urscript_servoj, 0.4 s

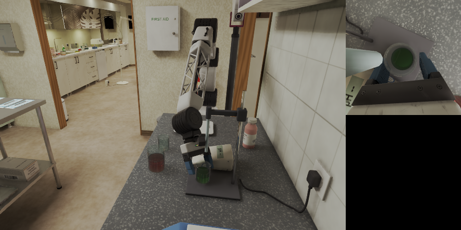R joints 5 14 35 76 44 33 -73, 1017 -16 56, 48 34 -81, 57 -82 0, 71. Camera 1686 -11 553, -91 -15 -39, -16 99 -1
servoj([0.0882, 0.2520, 0.6156, 1.3246, 0.7686, 0.5812, -1.2741])
rq_move(64)

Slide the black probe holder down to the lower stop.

servoj([0.1085, 0.1895, 0.5898, 1.3672, 0.7093, 0.6258, -1.2272])
